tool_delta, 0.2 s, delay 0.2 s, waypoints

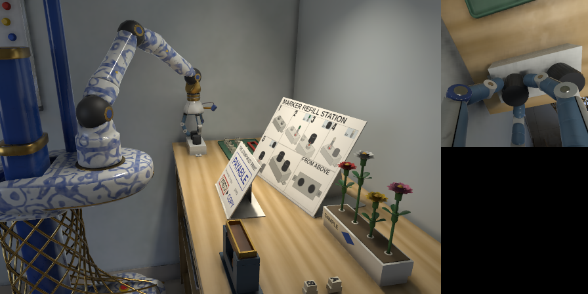R -118 418 1478, 1 100 1, -55 1 -84, 37, tips 0 -26 146, 26 8 147, -19 19 147. Base. Camera 488, 0 31 95, 100 0 0

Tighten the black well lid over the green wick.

R500500481500500468510t500494500i502507500m492498500 B500500500
